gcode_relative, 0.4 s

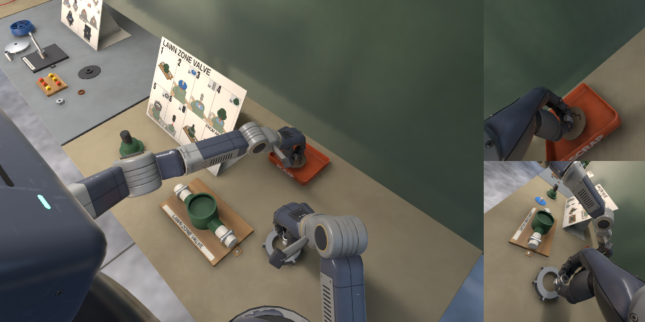R 381 -146 133, 0 0 -100, 63 78 0, 14, tips 15 31 124, 21 61 126, 4 60 125, -13 54 122, -28 56 109. L 704 -71 42, 20 -11 -97, -85 48 -23, 4, tips 15 -34 124, 24 -56 126, 6 -52 125, -10 -43 55, -22 -42 51. Base. Camera 57 -209 831, 56 28 -78, 41 -91 -4

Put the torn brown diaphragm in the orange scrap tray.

T1 G91 G1 X0.0 Y0.0 Z0.0 A0.0 B0.0 C0.0 S0.3
T2 G91 G1 X-0.6 Y-0.6 Z-5.9 A0.0 B0.0 C0.0 S0.0
T2 M100 (thumb) 0.0 -0.3 -1.0
